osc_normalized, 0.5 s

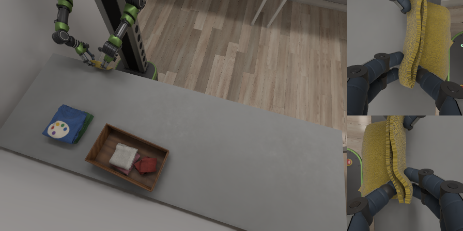R 317 -45 846, 32 53 -79, 93 0 37, 0, tips 0 -9 147, 12 7 147, -12 9 148. L 319 51 845, 32 -53 -79, -93 0 -38, 2, tips 0 8 147, 12 -9 148, -12 -12 148. Base. Camera 887 732 1835, -33 -9 -94, -28 96 1

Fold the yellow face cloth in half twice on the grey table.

[0.184, 0.003, -0.036, -0.007, 0.127, 0.002, 1.00, 0.000, 0.000, 0.000, 0.000, 0.000, 0.000, 0.000, 0.000, 0.000, 0.180, 0.002, -0.031, 0.015, 0.115, -0.001, 1.00, 0.000, 0.000, 0.000, 0.000, 0.000, 0.000, 0.000, 0.000, 0.000, 0.000, 0.000, 0.000]
